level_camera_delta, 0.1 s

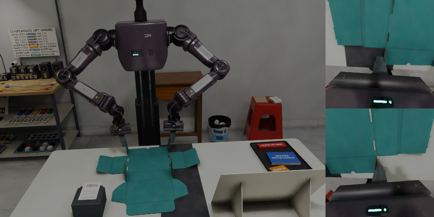R -257 777 1370, 10 100 1, -99 10 -7, 0. L 22 778 1390, -10 100 0, -99 -10 -8, 0. Base. Camera 846, -2 38 92, 100 4 0

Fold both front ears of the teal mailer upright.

R525507502500500486501 L474508498498500514501
